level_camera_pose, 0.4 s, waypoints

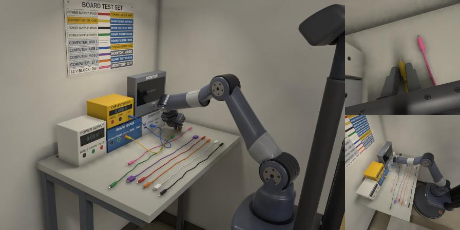R 61 553 1449, 31 75 59, 88 1 -47, 17. Base. Camera 569, 2 32 95, 100 -6 0
R515638612531575559588501453017 B500500500

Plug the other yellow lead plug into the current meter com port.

R515638612531575559588501453000
